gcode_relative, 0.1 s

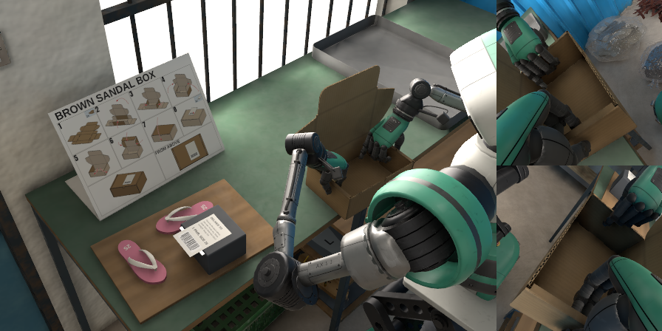R 368 -211 865, -1 -4 -100, 10 99 -4, 13, tips 15 11 125, 20 38 110, 5 40 108, -10 38 106, -28 97 106. L 385 -3 879, 0 2 -100, 10 100 2, 0, tips 16 -41 122, 18 -59 124, 6 -46 63, -10 -43 56, -22 -41 51. Base. Camera -189 792 1867, 54 -48 -69, -66 -75 1

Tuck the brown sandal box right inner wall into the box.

T1 G91 G1 X0.0 Y0.0 Z0.0 A0.0 B0.0 C0.0 S0.8
T1 M100 (thumb) 0.9 10.7 -1.0
T1 M100 (index) -1.0 -4.1 -4.9
T1 M100 (middle) 0.0 -3.9 -6.0
T1 M100 (ring) 0.1 -4.2 -6.2
